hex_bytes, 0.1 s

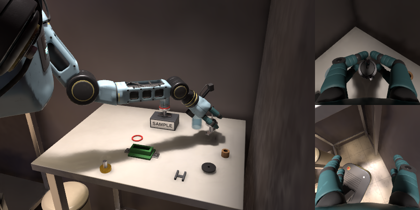R -3 583 380, 31 78 54, 76 14 -64, 112, tips 19 -66 131, 19 66 131, -19 66 131, -19 -66 131. L 208 462 865, 68 68 26, 34 2 -94, 2, tips 19 13 127, 19 -6 125, -19 -27 131, -19 28 131. Base. Camera 1401, -1 42 91, 100 2 0

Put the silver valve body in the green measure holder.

80080080080080080000080080080080080080080080080080080080075A83572774F7F38BCFA5800800800800800800800800800800800800800800800
